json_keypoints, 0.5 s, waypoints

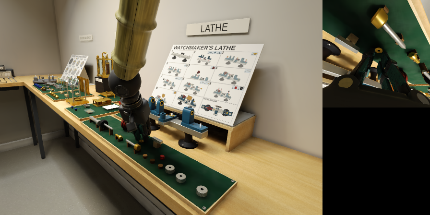R 720 -80 28, 46 19 -86, -39 92 0, 18. Base. Camera 312 -523 305, 72 63 -29, 67 -74 3
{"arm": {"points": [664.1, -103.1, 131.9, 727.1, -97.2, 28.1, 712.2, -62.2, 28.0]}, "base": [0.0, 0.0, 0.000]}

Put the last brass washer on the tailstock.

{"arm": {"points": [725.5, -183.0, 243.9, 787.9, -183.5, 139.8, 777.8, -149.2, 139.8]}}
